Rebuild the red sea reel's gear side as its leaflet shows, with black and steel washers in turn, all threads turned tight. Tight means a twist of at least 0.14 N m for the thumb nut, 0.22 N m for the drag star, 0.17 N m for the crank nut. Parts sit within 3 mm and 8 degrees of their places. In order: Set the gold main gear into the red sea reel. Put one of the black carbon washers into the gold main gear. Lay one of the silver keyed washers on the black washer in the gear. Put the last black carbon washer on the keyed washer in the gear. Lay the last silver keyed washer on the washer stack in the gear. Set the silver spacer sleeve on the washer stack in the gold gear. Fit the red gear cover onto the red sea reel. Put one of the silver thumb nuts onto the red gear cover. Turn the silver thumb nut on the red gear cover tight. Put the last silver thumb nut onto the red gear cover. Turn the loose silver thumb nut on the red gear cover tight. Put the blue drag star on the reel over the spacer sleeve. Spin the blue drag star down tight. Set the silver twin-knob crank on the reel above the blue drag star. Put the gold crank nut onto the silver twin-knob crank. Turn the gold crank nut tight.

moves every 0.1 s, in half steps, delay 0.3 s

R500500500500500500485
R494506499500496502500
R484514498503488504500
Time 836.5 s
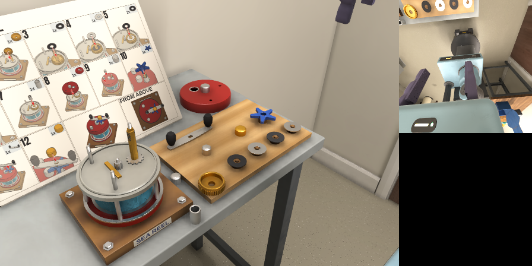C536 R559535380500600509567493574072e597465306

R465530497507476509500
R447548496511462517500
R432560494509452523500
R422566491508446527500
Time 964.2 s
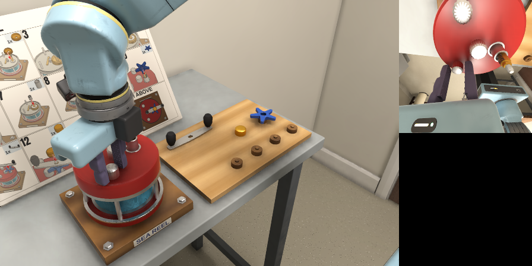C536 R470582347500600501539500592028e542495354

hold
R499500494500500498472
R497500492500504498500
R499500494500522500500
R504500497500548502500
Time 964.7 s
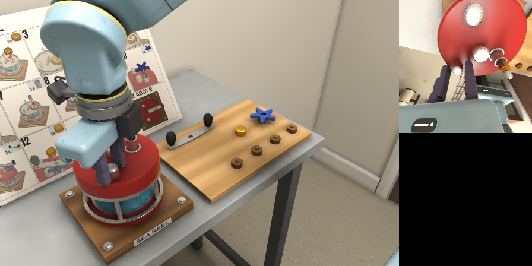C536 R469582347500600500534499594027e542495355

R506500497500578500500
R508500497500598500500e501486465
R505500495500606500500
R505500493500608500500
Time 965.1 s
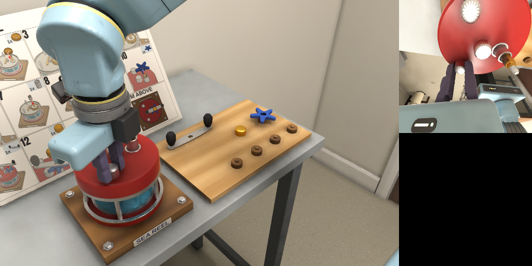C536 R470582346500600500557500582018e542494352

R503500493500608500500
R503500493500612500500
R501500494500608500500
R499500492502610500500
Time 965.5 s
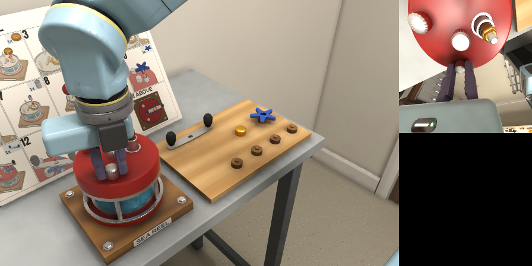C536 R470582345500600500599500517017e542492344

R497500494502610500500
R497500494500610500500
R495500497500610500500e490502459
R495500497500610498500
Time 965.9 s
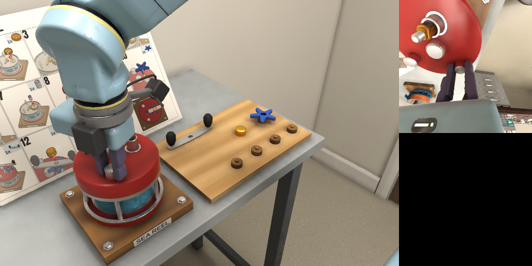C536 R470582343500600500579500439017e541491337

R494500499500610498500
R494500499500608498500
R494500501500610500500
R494500503500610500500
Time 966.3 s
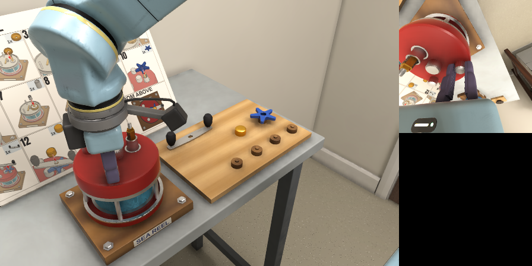C536 R469582342500600500509500400017e539492329

R494500503500610500500
R495500505500608500500e486516462
R497500507500608500500
R497500507500608500500
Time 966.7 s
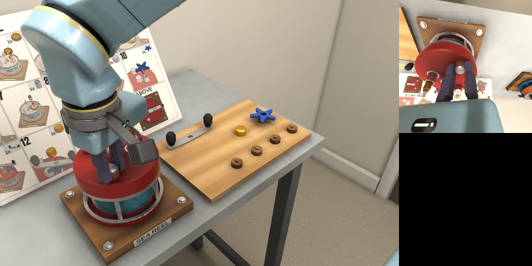C536 R467582343500600500433500426017e536494322

R499500508498610500500
R501500508498610500500
R503500508500608500500
R503500508500608500500e488522461
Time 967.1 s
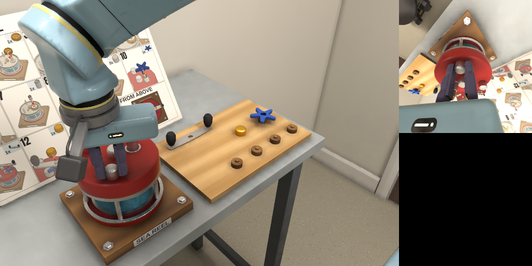C536 R466582345500600501400500499017e534497314

R505500505500608500500e488524457
R507500505500608500500
R507500503500608500500
R509500503500608500500
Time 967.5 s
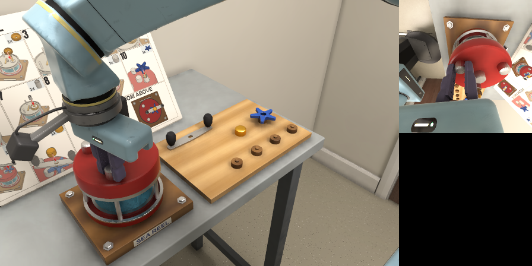C536 R467582346501600500431500572017e532502306

R508500501500608500500
R508500501500610500500
R508500499502610500500
R508500497502604500500
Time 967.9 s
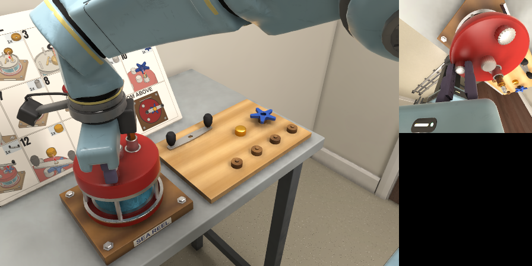C536 R469582347501600500505500600017e530507298

R506500497502586500500
R504500497502564500500e489540469
R502500500500534500500
hold
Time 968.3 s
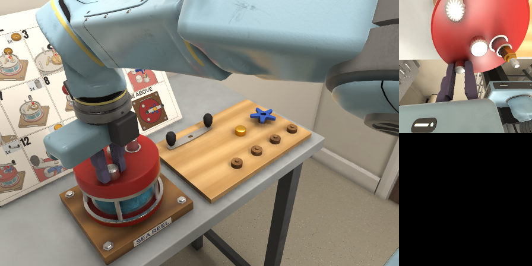C536 R470582346501600500575499566017e527515290

hold
R505500503502498500510
R507500505502494500500
R505500507500476500500
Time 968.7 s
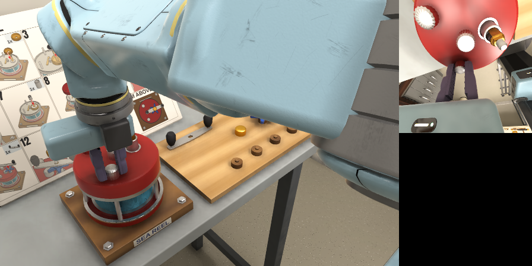C536 R470582346501600500587499548017e526518288

R499500506500452500500
R495500507500422500500
R491500505500396500500
R487500506500386500500
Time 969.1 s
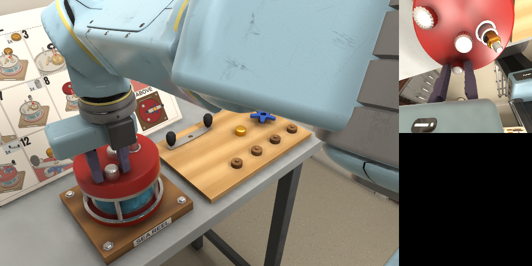C536 R471582347501600500581499559027e527515290

R486500502500388500500e508470539
R488500500500388500500
R488498498500388500500
R487498496500386498500
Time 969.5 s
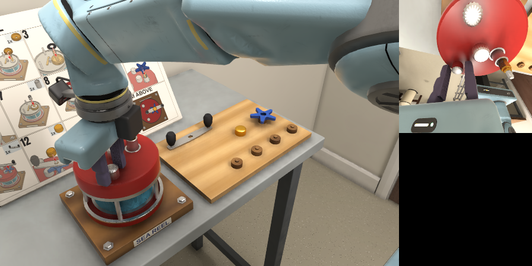C536 R469582348500600501517499598027e529508298

R489500492500386498500
R492500489500388500500
R494500489500386500500
R496500486500388500500
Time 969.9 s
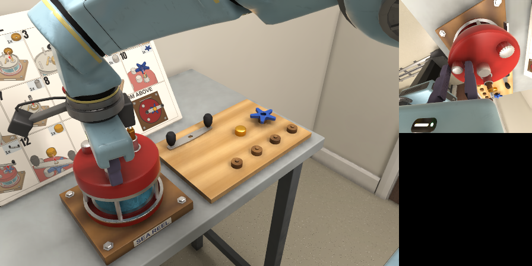C536 R466582347501600500438500578027e531502307

R498500486500386500500
R504500487500386500500
R506500489500388500500e512486525
R506500489500388500500e512486525
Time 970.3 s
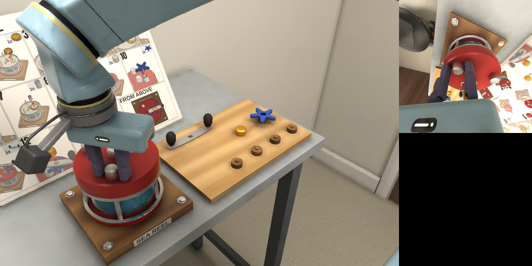C536 R465582345500600500400500504027e534497315

R509500491500386498500
R511500494500386500500
R514500496500388500500
R514500498500388500500
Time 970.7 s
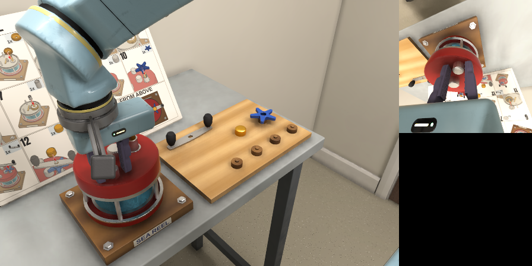C536 R466582342500600500432500427027e536494321

R512500500500388500500
R513500504500388500500
R511500506500388500500
R509500509500388500500
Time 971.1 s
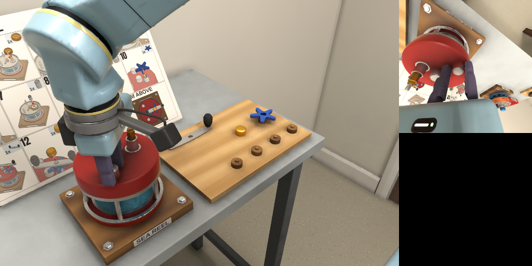C536 R469582341501600500511500401027e539491330

R508500511500386500500
R506500513500386500500e507500533
R504500514500388500500
R500500512500388500500
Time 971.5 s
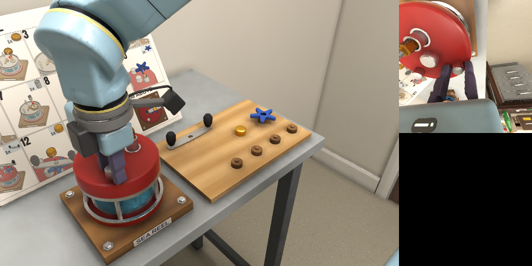C536 R471582343501600500582499442027e542490338

R498500512500394500500
R495500509500412500500
R497500507498434500500
R499500504498462500500
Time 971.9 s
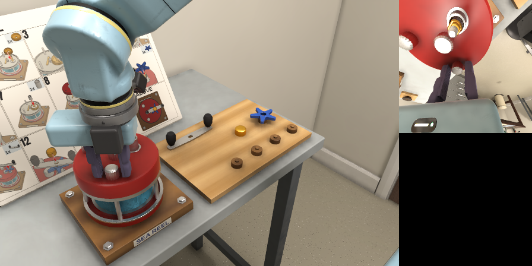C536 R472582345501600501597499523027e543491346

hold
hold
R495500497500502500472
R493500495500504500500
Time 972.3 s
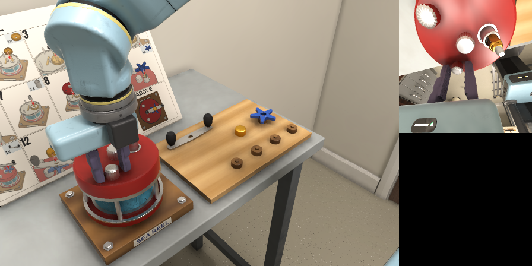C536 R471582347500600500580500560027e543492349

R497500494500524500500
R502500498500548498500
R503500495500578500500
R503500493502602500500
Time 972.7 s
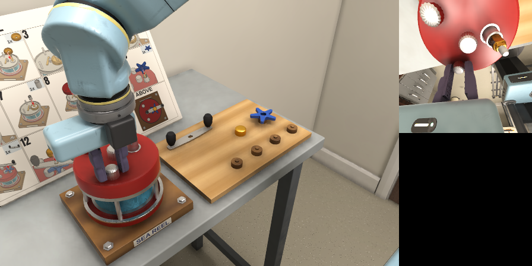C536 R470582346500600500582500557018e542493348

R503500491502610500500
R501502492500612500500
R499500492500612500500e493498456
R497500492500610500500e491500455
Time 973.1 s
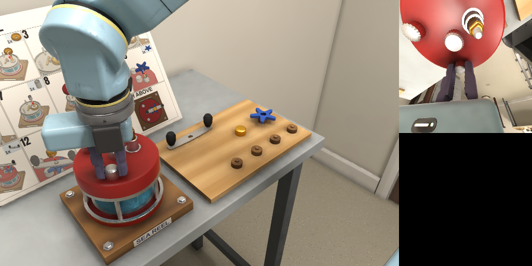C536 R471582344500600500600500498017e542491342

R497500494500612500500
R495500495500612498500
R493500497500614498500
R493500497500612500500
